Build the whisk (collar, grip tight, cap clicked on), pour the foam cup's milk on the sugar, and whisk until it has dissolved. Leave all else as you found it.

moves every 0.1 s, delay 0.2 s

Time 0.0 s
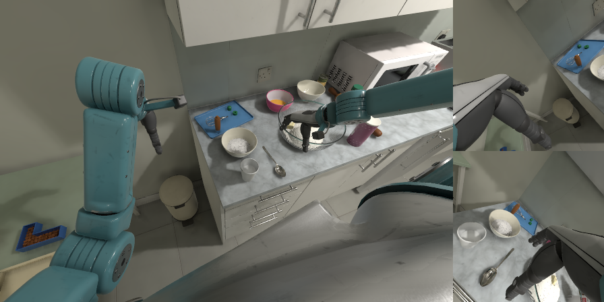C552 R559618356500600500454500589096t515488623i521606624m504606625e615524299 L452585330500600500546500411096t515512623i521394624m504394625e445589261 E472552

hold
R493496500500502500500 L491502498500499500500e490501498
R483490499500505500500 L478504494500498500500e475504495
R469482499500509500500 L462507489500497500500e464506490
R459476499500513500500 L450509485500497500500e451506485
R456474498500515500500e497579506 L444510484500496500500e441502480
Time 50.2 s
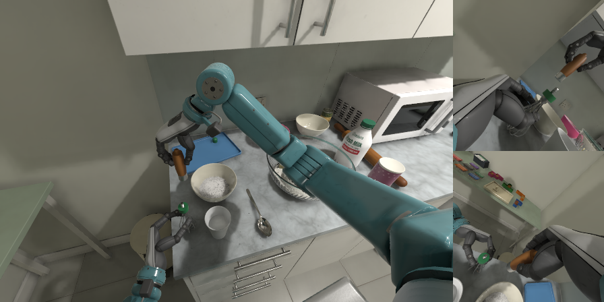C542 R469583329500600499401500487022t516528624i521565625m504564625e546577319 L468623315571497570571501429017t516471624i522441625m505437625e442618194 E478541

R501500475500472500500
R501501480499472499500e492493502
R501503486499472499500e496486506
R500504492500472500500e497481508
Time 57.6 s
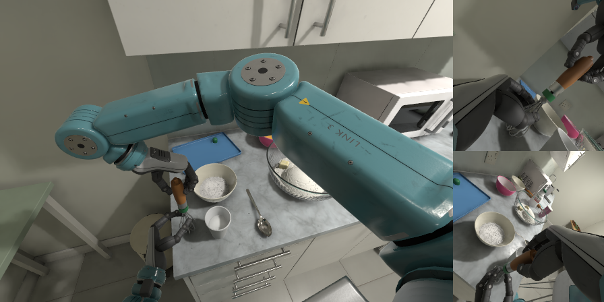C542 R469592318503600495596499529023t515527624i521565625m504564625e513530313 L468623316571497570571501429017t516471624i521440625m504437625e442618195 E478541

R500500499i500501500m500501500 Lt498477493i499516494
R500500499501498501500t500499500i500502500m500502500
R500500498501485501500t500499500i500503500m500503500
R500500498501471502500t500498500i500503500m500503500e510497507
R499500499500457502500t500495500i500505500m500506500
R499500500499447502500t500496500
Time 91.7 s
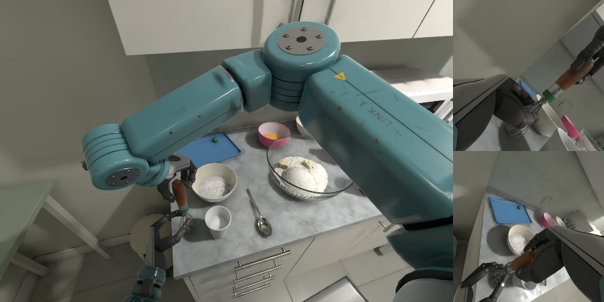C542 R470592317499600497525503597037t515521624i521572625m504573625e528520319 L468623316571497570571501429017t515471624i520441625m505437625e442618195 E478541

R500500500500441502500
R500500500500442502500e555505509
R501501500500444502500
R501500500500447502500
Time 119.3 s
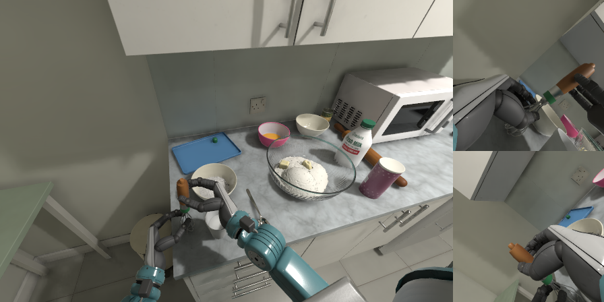C542 R473595317400492506506503600022t516531623i520568625m505568625e571616242 L468623315572497570570502429016t516470624i523441625m503438625e441618195 E478541

R500500499500506499500
R500500500499505499500
R500500500 Li497528486
hold
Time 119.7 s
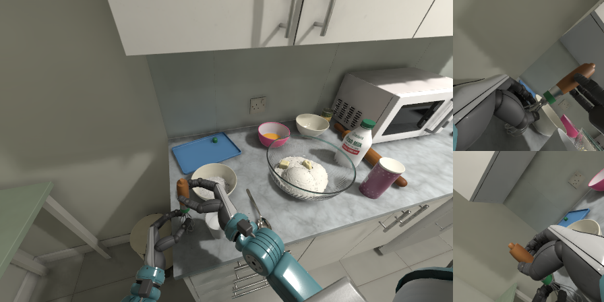C542 R473595317401493512511503599022t516531623i520568625m505568625e566616237 L468623315572497570570502428016t516470624i523440625m503438625e441618195 E478541

hold
hold
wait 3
R500500499500504500500 Lt504466485m502514494
R500500499500507500500
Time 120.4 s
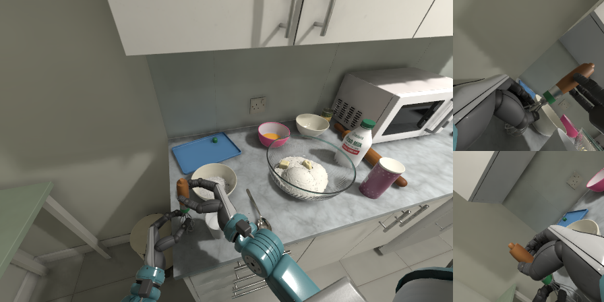C542 R473595317401493512511503599022t516531623i520568625m505568626e566616236 L468622315572497570570502428016t515470624i520440626m503437625e441618195 E478541

R500500499499508500500
R500500499499507500500
Re490498490
hold
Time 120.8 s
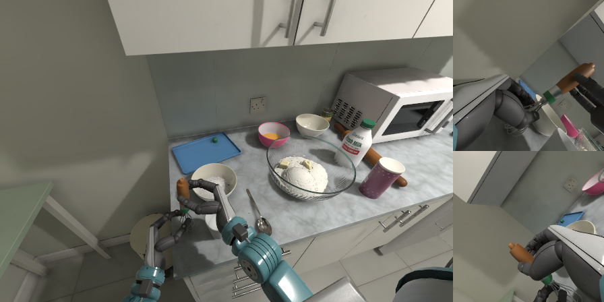C542 R473595317402493520520504598022t516532623i520569625m505569626e559615229 L468623315572497570570502428016t516470624i520440626m505438625e441618195 E478541

hold
hold
hold
hold
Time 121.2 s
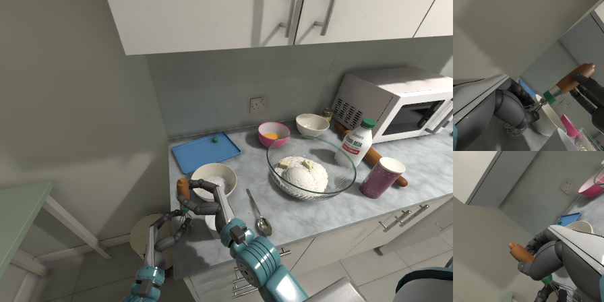C542 R473595317402493520520504598022t516532623i520569625m505569626e559615229 L468622315572497570570502428016t516470624i520440626m505438625e441618195 E478541

hold
Rt500506500i500494499m500496499 Lt501482494i500515494m500507497
Rt501516496i500488496m500493497 Lt500499500i500501500m500501500
Rt502524492i500482494m500490496 Lt500501500i500499500m500499500
Lt500501500i500498500m500498500
Lt500501499i500498499m500498499
Ri499483495 Lt500502499i500498499m500498499
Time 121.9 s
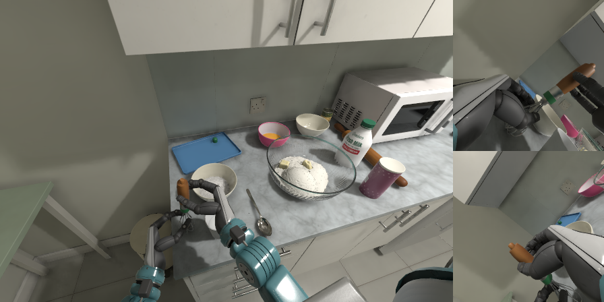C542 R473595317402493521521504598023t516531624i521568625m504569625e559615228 L468622315571497570570502429020t515472624i520438626m505436626e441618194 E478541

Lt500508500i500490499m500492499
Lt500510501i500489500m499490500
Lt500508501i501492500m499492500
Lt500502500m499498500
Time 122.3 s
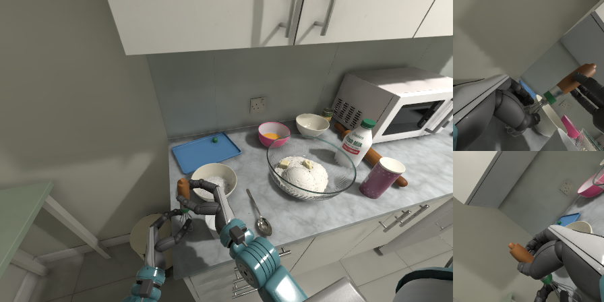C542 R473595317403493522521504598023t516531624i521568625m504568625e559615228 L468622315571497570571502429034t515478624i520429625m505428625e442618194 E478541

L495498495t500499500
L485496485t500498500
L471488479497501505500m500501500
L458475478491502512500
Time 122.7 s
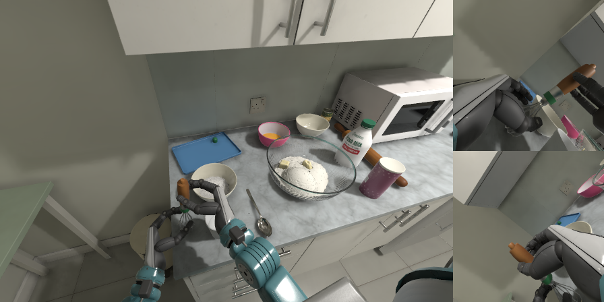C542 R473595317403493522521504598023t516531624i521568625m504568625e558615228 L465622313571497571571502429039t515481624i521426625m504426625e439617191 E478541

L451462484485503520500
L451455492481505525500
R499494501 L453456497479505528500
R499483503e499502509 L454463499478505529500e415451535
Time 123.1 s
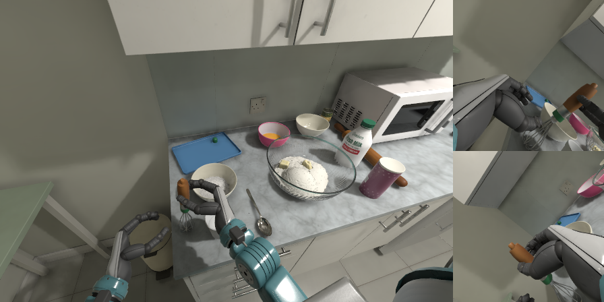C542 R473595317403493522521504598023t516531624i521568625m504568625e559615228 L446609306571529565566506425038t515480624i521426625m504427625e413610187 E478541

R500469505 L454474498478505530500
R501458507501499499500 L453484498478505530500
R500452508t503526490m500491497e493508536 L453492499478504529500
R499450508501499499500e496508550 L453495500478504529500
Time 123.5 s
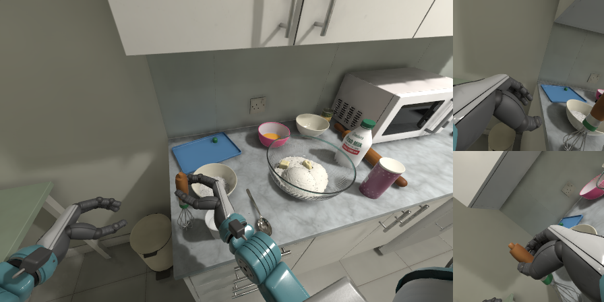C542 R473584318402494521521504598023t516531624i521568625m504568625e557616233 L426599305552573544557508418038t515480624i521426625m504427625e383589201 E478541

R500452512501499499500e498505564 L454497500478505529500
R500455518501499499500e501499577 L455498500478505529500
R499464528502498498500e509489584 L462498500481504525500
R499477540503497496500e514482575 L474499500486503518500
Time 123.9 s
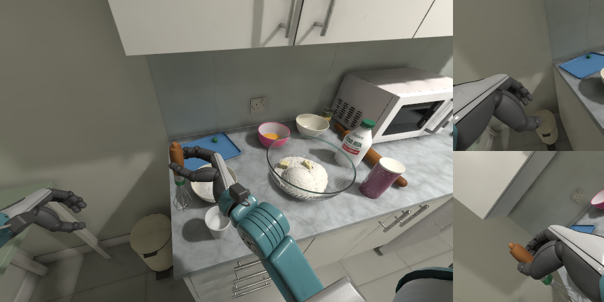C542 R473564324402495520519502598023t516531624i520568625m504568625e556618259 L406598303518597514549503413038t515480624i521426625m504427625e376576214 E478541

R500487541503497496500e513481554 L485500500492502511500
R501493530502498497500e509486532 L494500500
R500496516e505493516
R500499506e502498506
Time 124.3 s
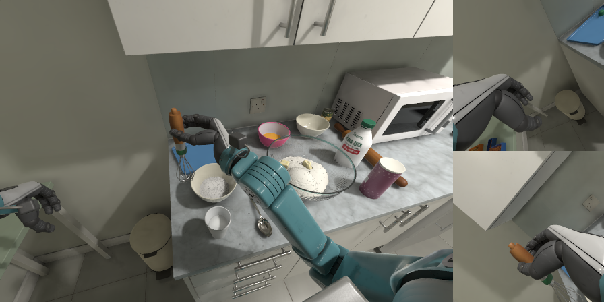C542 R472557337401499516516498599023t516531624i520568625m504568625e561611283 L397598302500600500546500411038t515480624i521426625m504427625e375573219 E478541

Re500500501
hold
hold
hold
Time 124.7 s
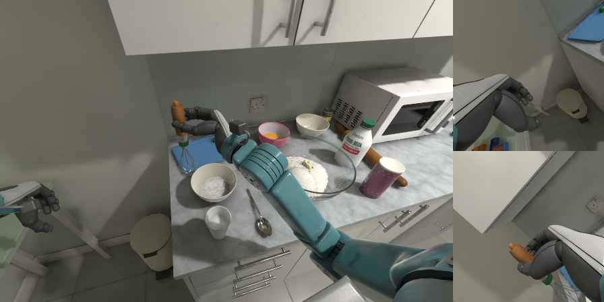C542 R472557340401500516516498599023t516531624i520568625m504568625e561611285 L397598303500600500546500411038t515480624i521426625m504427625e375573220 E478541

hold
B500499496
B500498486
B501495471
B501493457
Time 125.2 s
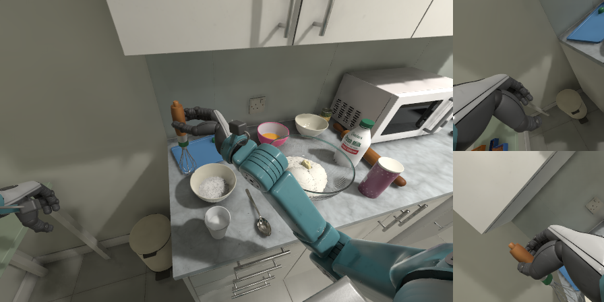C542 R472557340401500516516498599023t516531624i520568625m504568625e560611285 L397598303500600500546500411038t515480624i521426625m504427625e375573218 E478541

B501491445
B501489437
B500488432
B500488430
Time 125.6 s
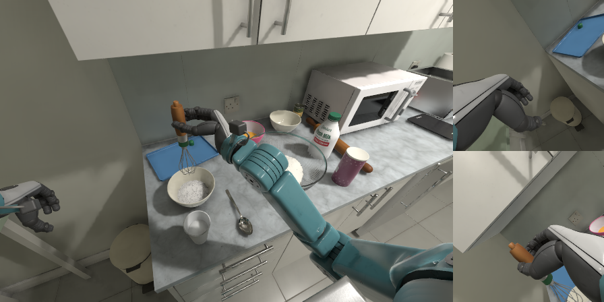C542 R472557340401500516516498599023t516531624i520568625m504568625e561611285 L397598303500600500546500411038t515480624i521426625m504427625e375573220 E478541

B501489432
B501490438
B501491448
B501493459
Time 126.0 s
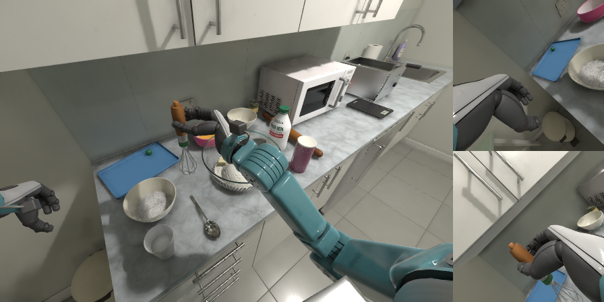C542 R472557340401500516516498599023t516531624i520568625m504568625e561611285 L397598302500600500546500411038t515480624i521426625m504427625e375573219 E478541

B500495473
B500498487
Rt503527490m501492498 B501499492
B502498483
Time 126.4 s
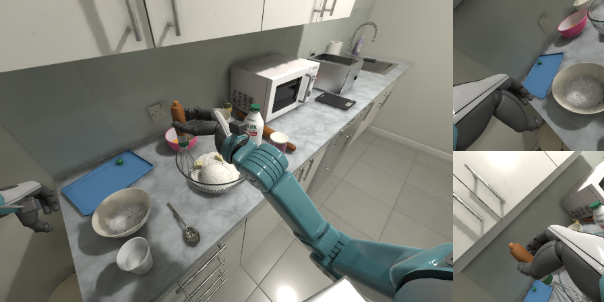C542 R472557340401500516516498599023t516531624i520568625m504568625e561611285 L397598303500600500546500411038t515480624i521426625m504427625e375573219 E478541

B503495467
B504493452
B505491442
B506490435
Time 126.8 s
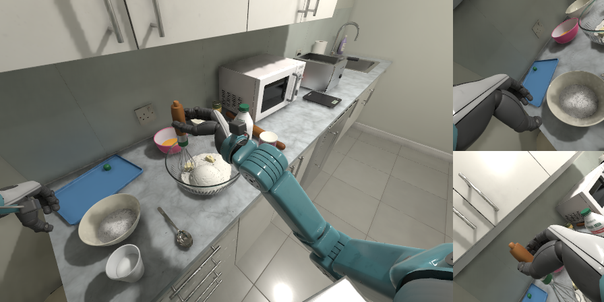C542 R472557340401500516516498599023t516531624i521569625m505569626e561611285 L397598303500600500546500411038t515480624i521426625m504427625e375573220 E478541

B506490431
B506490431
B505490435
B505492442
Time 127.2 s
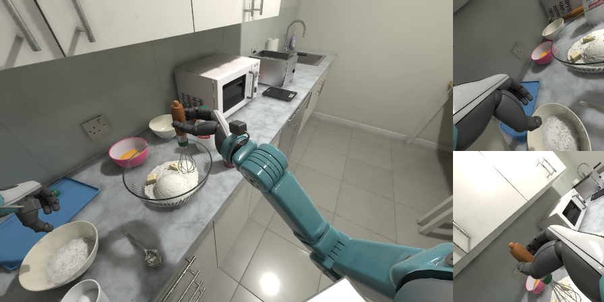C542 R472557340401500516516498599023t516531624i521569625m505569626e561611285 L397598302500600500546500411038t515480624i521426625m504427625e375573220 E478541

B504493452
B503495465
B502497480
B502500493
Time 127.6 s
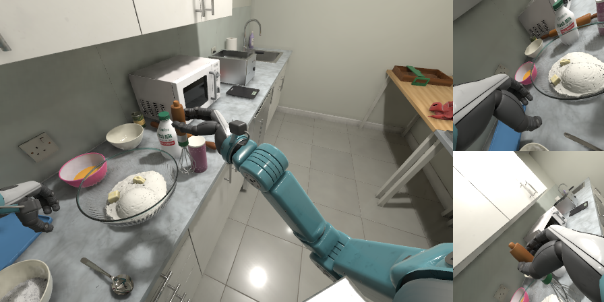C542 R472557340401500516516498599023t516531624i521569625m505569626e561611285 L397598302500600500546500411038t515480624i521426625m504427625e375573219 E478541

B503504500
B505506502
hold
hold
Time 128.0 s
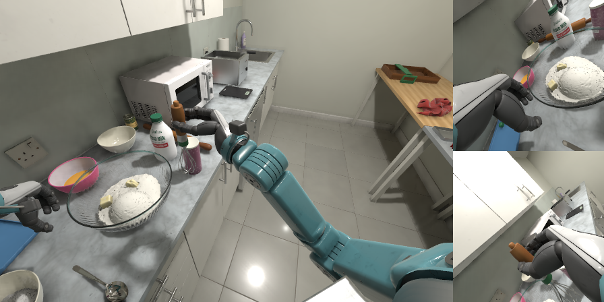C542 R472557340401500516516498599023t516531624i521569625m505569626e562611285 L397598303500600500546500411038t515480624i521426625m504427625e376573220 E478541

hold
L501499499
hold
hold
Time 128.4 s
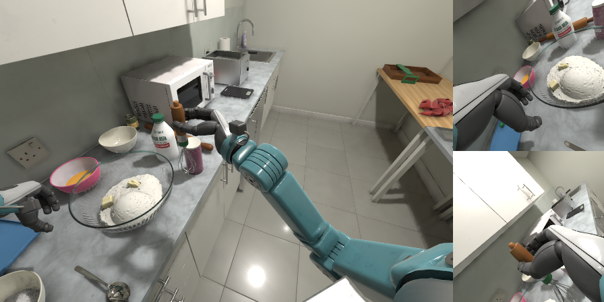C542 R472557340401500516516498599023t516531624i521569625m505569626e561611285 L397598303500600500546500411038t515480624i521426625m504427625e375573220 E478541

hold
hold
hold
hold
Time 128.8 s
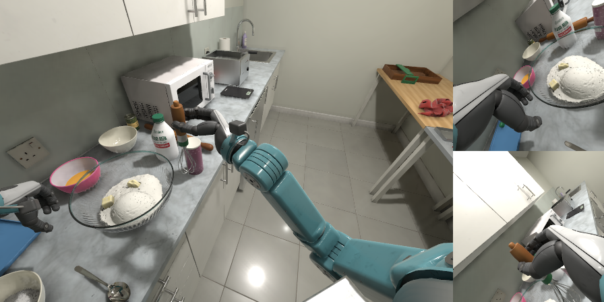C542 R472557340401500516516498599023t516531624i521569625m505569626e561611285 L397598302500600500546500411038t515480624i521426625m504427625e375573220 E478541

E512500
E538500
E571500
E597500
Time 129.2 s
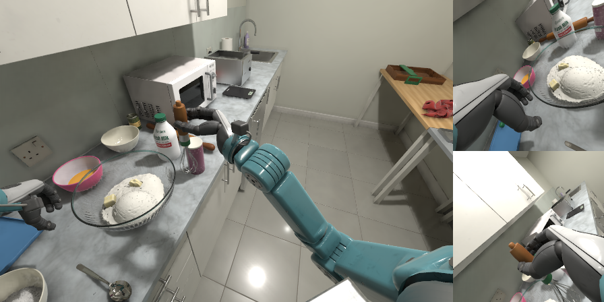C542 R478557341402500521521498598023t516531624i521569625m505569626e564611281 L401598308500600500541500409038t515480624i521426625m504427625e375573226 E481541

E605500
E592500
E562500
Rt503527489m500491497
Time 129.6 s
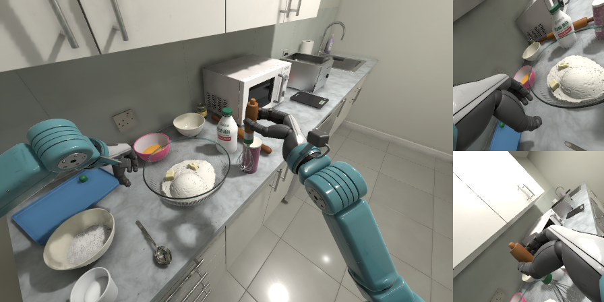C542 R526557340419500559559498581023t516531624i521569625m505569626e580611250 L442598341500600500500500400038t515480624i521426625m504427625e385573277 E505541

hold
hold
hold
hold
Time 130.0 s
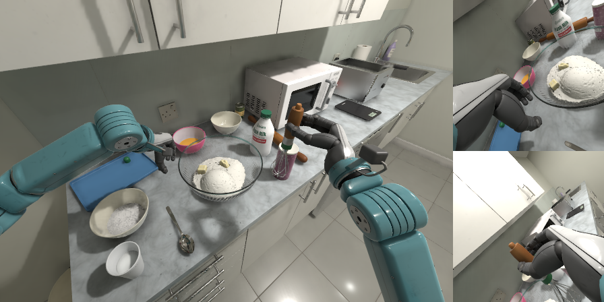C542 R539557336426500568568498574023t516531624i521569625m505569626e582611241 L455598346500600500489500401038t515480624i521426625m504427625e391573290 E512541

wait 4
L489504507500498500500
L478508516500496500500
L465512524500494500500
L457514530500493500500
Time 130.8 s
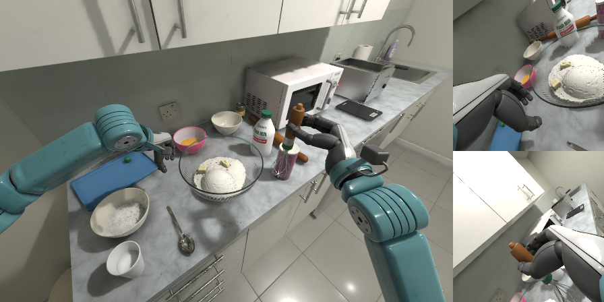C542 R539557336426500568568498574023t516531624i521569625m505569626e582611241 L451600350500600500492500400038t515480624i521426625m504427625e389573288 E512541

L453515533500492500500
L454516533500492500500
L454516532501492500500
L453516532501492500500
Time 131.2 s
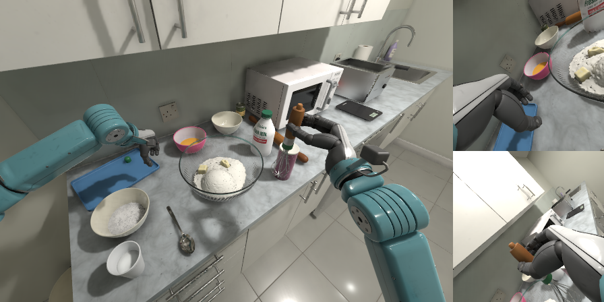C542 R539557336426500568568498574023t516531624i521569625m505569626e582611241 L432606363500600499503499400038t515480624i521426625m504427625e385571284 E512541

L453516533501492501500
L454516534500492501500
L454516533500491500500
L454516533501491500500
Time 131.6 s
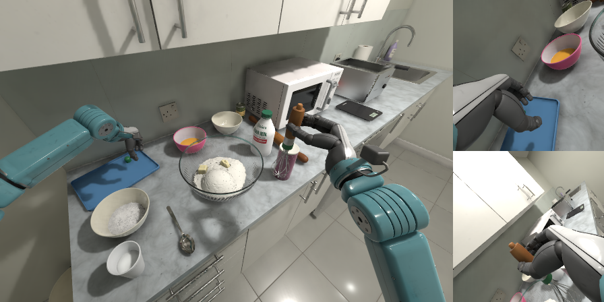C542 R539557336426500568568498574023t516531624i521569625m505569626e582611241 L413613377500600499514499401038t515480624i521426625m504427625e387572286 E512541

L456521532501492501500
L462525528501494501500
L477525517501496501500
Rt504527488i500483495 L492521507
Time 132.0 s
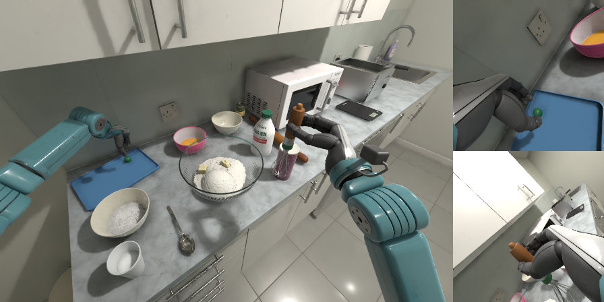C542 R539557336426500568568498574023t516531624i521569625m505569626e582611241 L393623390500600499526499404038t515480624i521426625m504427625e395572294 E512541

L500513501
hold
L500500500500500500500
hold
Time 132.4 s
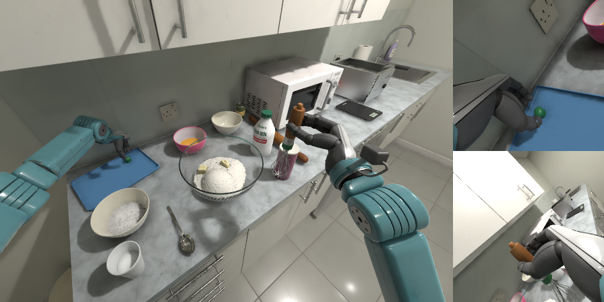C542 R539557336426500568568498574022t517532623i521569625m505569626e582611241 L392627391500600500527500404038t515480624i521426625m504427625e398574295 E512541

hold
L501500500
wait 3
L499504501500495500500
L499508501500490500500
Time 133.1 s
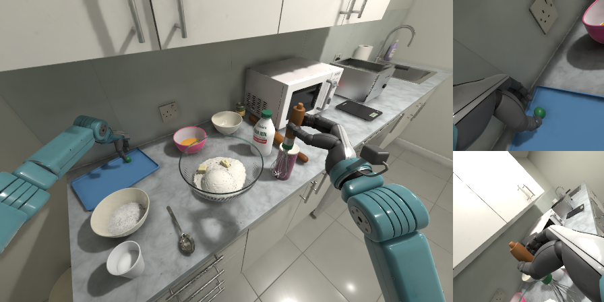C542 R539557336426500568568498574022t517532623i521569626m505569626e582611241 L392627391500600500527500404038t515480624i521426625m504427625e398574295 E512541

L499514502500488500500
L500517501500489500500
L500516501
L500513500500498500500
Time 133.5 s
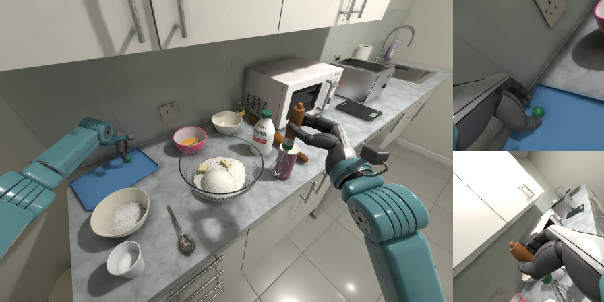C542 R539557336426500568568498574022t517532623i521569626m505569626e582611241 L392632392500600500541500409038t515480624i521426625m504427625e401576297 E512541

L500507500
L500503500
hold
hold
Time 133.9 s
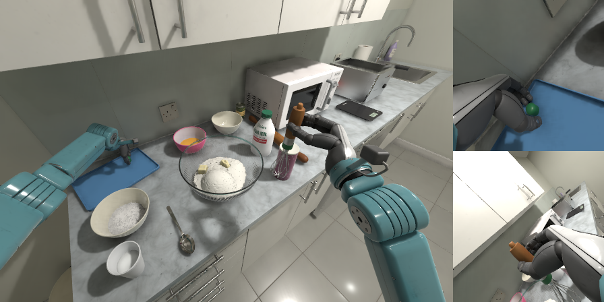C542 R539557336426500568568498574022t517532623i521569626m505569626e582611241 L392636392500600500543500410038t515480624i521426625m504427625e403577298 E512541

Lt500498500i500502500m500503500
Lt500496500i500504500m500505500
hold
Lt500496500i500504500m500505500
Lt500497500i500504500m500505500
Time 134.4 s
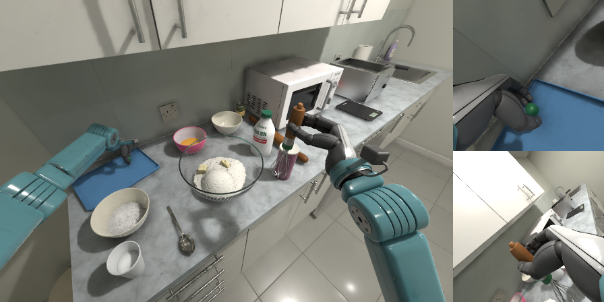C542 R539557336426500568568498574022t517532623i521569626m505569626e582611241 L392636392500600500543500410033t516478624i521429625m504430625e403576298 E512541

Lt500497500i500504500m500505500
Lt499496500i500504500m500505500
Li500504500m500505500
Lt500496500i500504500m500505500
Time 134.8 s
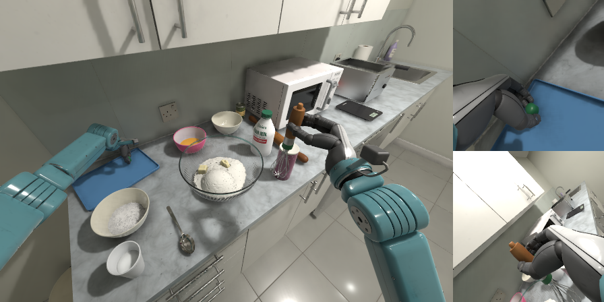C542 R539557336426500568568498574022t517532623i521569626m505569626e582611241 L392636392500600500543500410023t515473624i521434625m504436625e403576298 E512541

Lt500501500i500504500m500500499
Li500504500m500499499
Li500505500
Lt500495499i500501500m500502500
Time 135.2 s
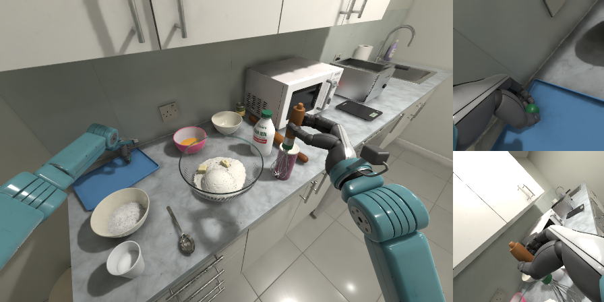C542 R539557336426500568568498574022t517532623i521569626m505569626e582611241 L392636392500600500543500410020t515473625i521438625m504438625e403576298 E512541

Lt501490498i500502499m500503500
Li500501499
Lt501493499i500503499
Lt500493499i500504499m500504499
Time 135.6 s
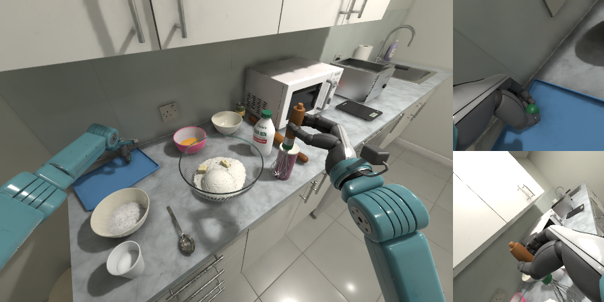C542 R539557336426500568568498574022t517532623i521569626m505569626e582611241 L392636392500600500543500410018t515471624i521438625m504438625e403576298 E512541

Lt500492498i500506498
hold
Lt500490498m501505498
L500492499
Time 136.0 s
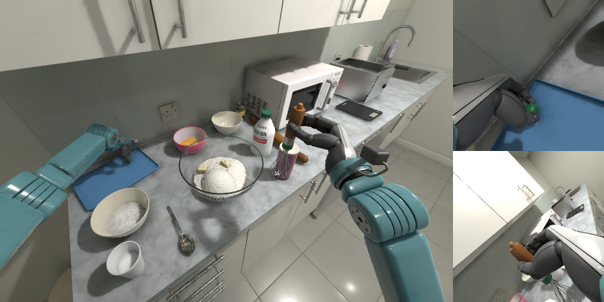C542 R539557336426500568568498574022t517532623i521569626m505569626e582611241 L392636392500600500543500410017t515471624i521439625m504439625e403576298 E512541

L501479499e488492496
L511468493500505500500
L527465482500514500500
L540467472500521500500
